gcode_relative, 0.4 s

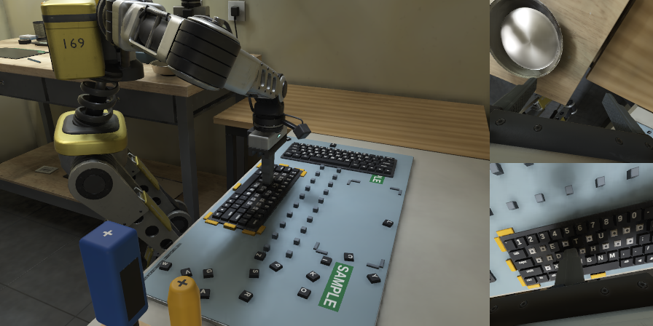R 304 -314 30, 0 -1 -100, -70 -72 0, 0. L 278 317 236, 0 0 -100, 87 -50 0, 110. Base. Camera -3 -1069 452, 29 86 -43, 95 -32 0

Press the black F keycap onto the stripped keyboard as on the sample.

T1 G91 G1 X-1.0 Y-1.9 Z13.8 A0.3 B-0.2 C-0.5 S18.0
